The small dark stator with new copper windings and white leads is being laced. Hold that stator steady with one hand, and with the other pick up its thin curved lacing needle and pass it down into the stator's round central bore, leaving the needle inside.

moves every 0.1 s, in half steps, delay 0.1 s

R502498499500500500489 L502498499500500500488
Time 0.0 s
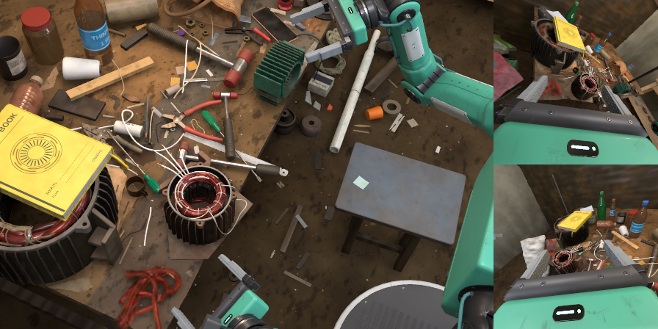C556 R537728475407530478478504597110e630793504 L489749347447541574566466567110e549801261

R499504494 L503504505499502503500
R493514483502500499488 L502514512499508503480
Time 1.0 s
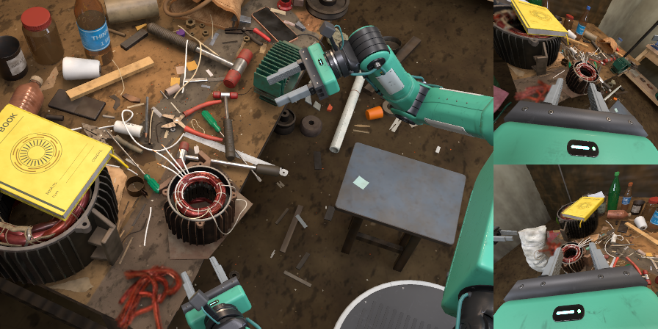C556 R523749452411538475474502597053e622801494 L488773366468539587589482541050e555810266

R461560435502496495500 L500568553496530514500
R461560435503496494489 L500570553494530515494
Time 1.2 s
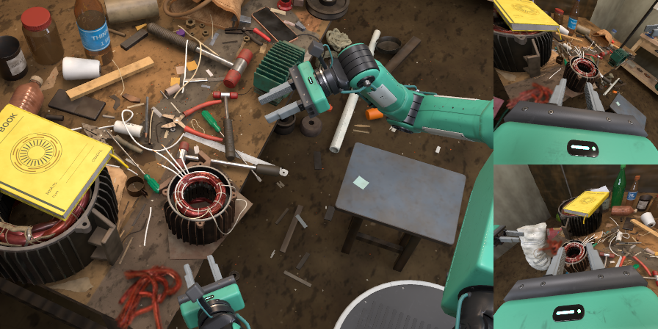C556 R518756445412540475473502596042e620804489 L487781372477538589594486530038e556812270

R461560435503496494500 L497568552494528515500
R461560435503496494488 L497564552496526514500
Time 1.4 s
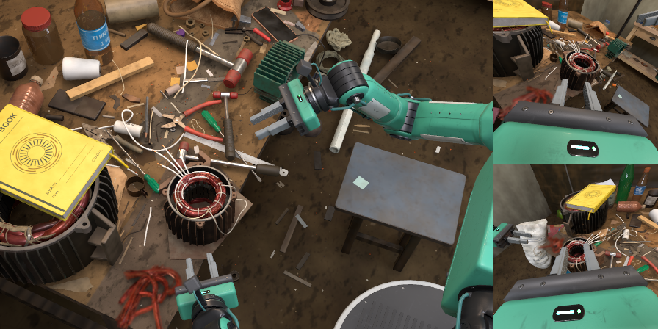C556 R514762438413542474472502596031e617807485 L487789378485539591598492520032e555814273

R461560435503496494500 L499560551497522511500e491514544
R462558437503496494494 L501552550498516508500
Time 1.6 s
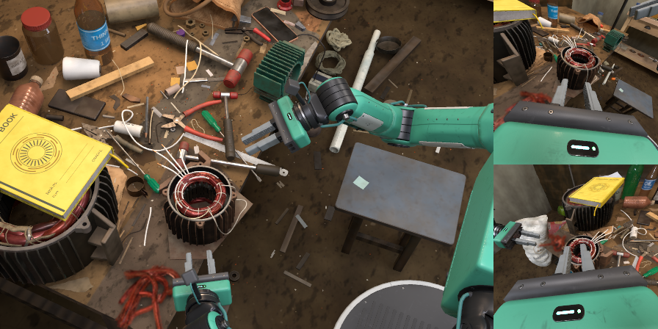C556 R509769431415545473471501596019e614809481 L487796384492540591599497510032e554815276

R463558438503498494500 L501542550498508504500
R464556440502498495500 L499534547
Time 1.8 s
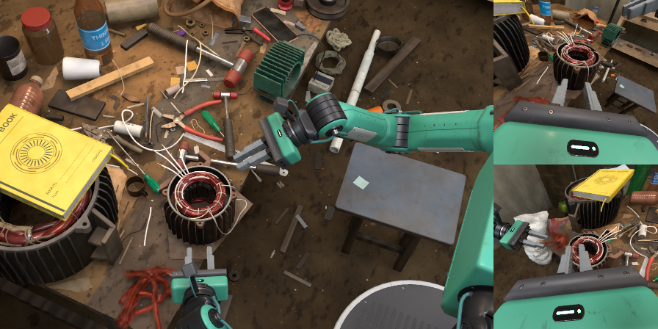C556 R505776424416547473469501595013e612811476 L486801389496540591600499505032e553816281

R472546451502498496500 L499524535
R480532465 L503516526
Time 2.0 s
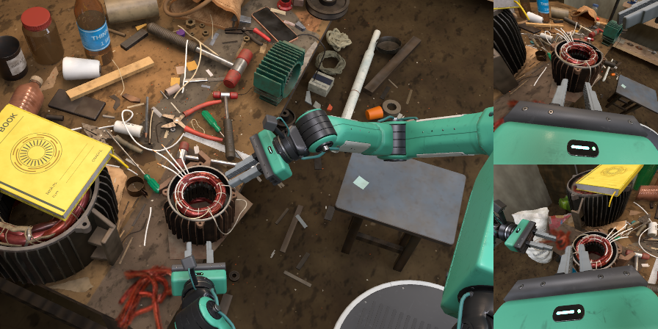C556 R501782417417549472469501595013e609812471 L486805394496541591600500505032e553817285

R491516480502498499500 L502506515
hold
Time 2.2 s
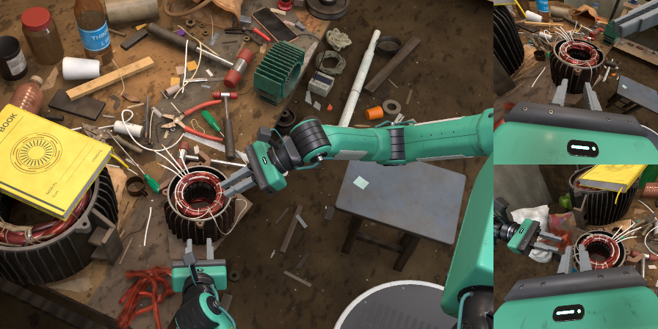C556 R499785414418550473468500595013e608813468 L486807396496541591600500505032e553818287

L503498501
hold
hold
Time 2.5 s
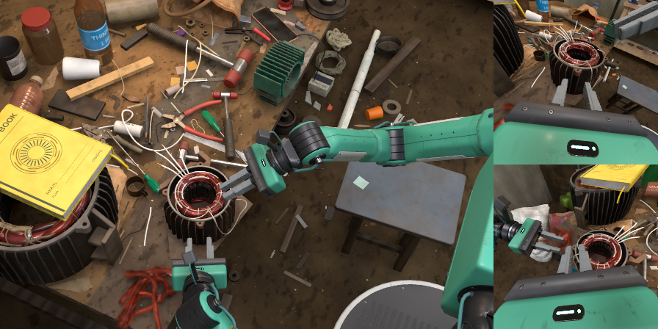C556 R499785414418550472468499595013e608813468 L486807396495541591600500505032e552818287

hold
hold
R504496502 L504496500
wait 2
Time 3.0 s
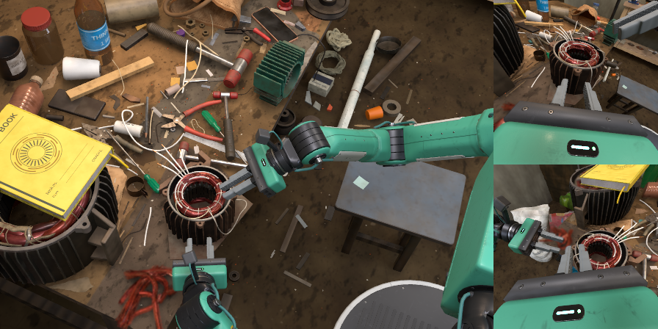C556 R499785414418550472468500595013e608813468 L486807396495541591600500505032e553818287

L501498502
R499502498 L501502511
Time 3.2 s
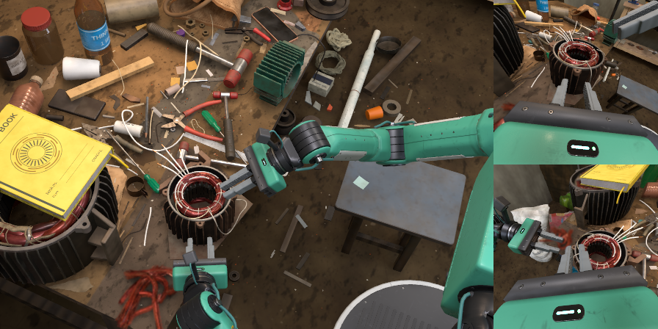C556 R499785414418550472468500595013e608813468 L486806396495541591600500505032e553818287

R494506497 L503506521
R485514494 L503510533
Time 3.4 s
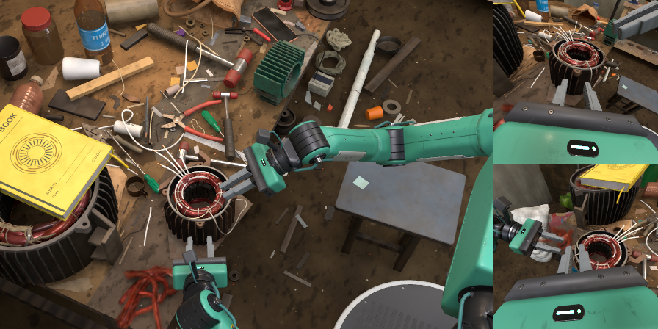C556 R498785414418550472468499595013e608813468 L486807398496541591600499505032e552818288

R482518492500498500500 L503512537
R478522490 L501508534
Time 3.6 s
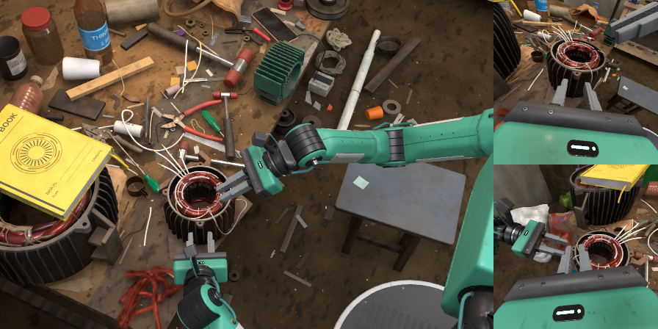C556 R496787413418550472468499595013e607813467 L486808402496541591600500505032e552819290

R475522489 L501502527
R475522489498498501500 L502500520
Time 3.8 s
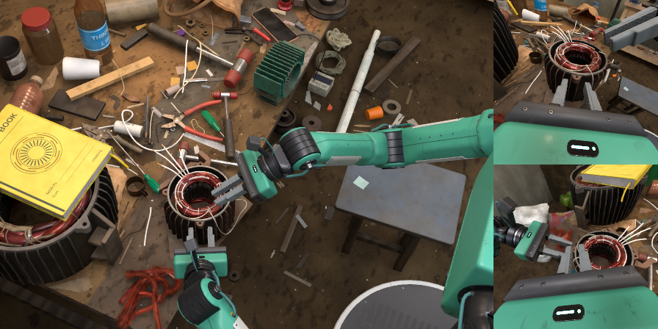C556 R494790412418550472467500594013e607813466 L486809405496541591600500505032e552819293

R476522490 L502498512500500500477
R476522490
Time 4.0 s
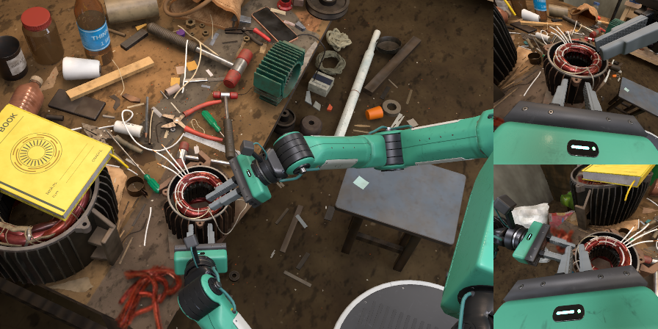C556 R491793411418550471466500594013e606813465 L486810407495541591600500505032e551819295

R479520491 L503500505
R485516494500498500500 Le501504511
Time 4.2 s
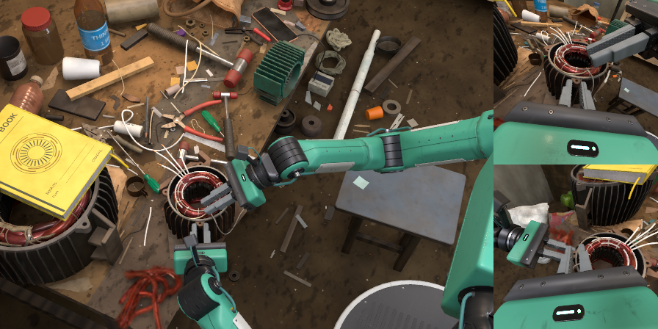C556 R488795409418550471466500594013e605814463 L486809407495540591600500505016e551819295

R492508498
R496502500
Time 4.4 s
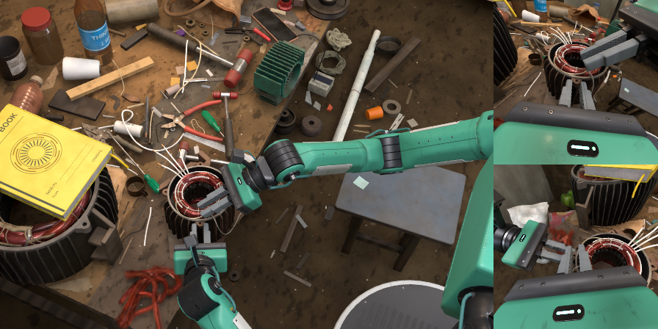C556 R486797409419550470465500594013e604814462 L486809407495540591600500505016e551819295

hold
hold
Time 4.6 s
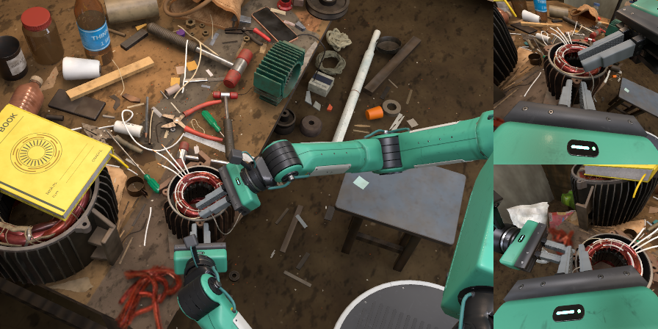C556 R486797409419550470465500594013e604813462 L486809407495540591600500505016e551819296

hold
R500504500
R496512500
R493518499
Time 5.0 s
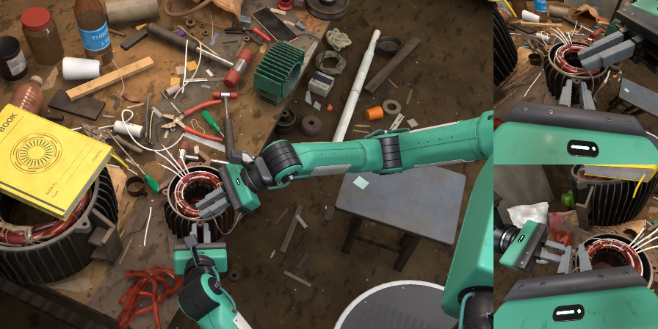C556 R485797408419550470465500594013e604814462 L486809407495540591600500505016e551819296

R493520499
R496516500
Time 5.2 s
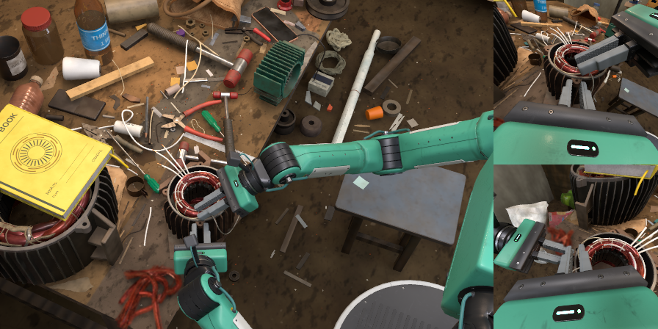C556 R484800408419550470465500594013e604814462 L486809407495540591600500505016e551819296

R498514501
R500508500
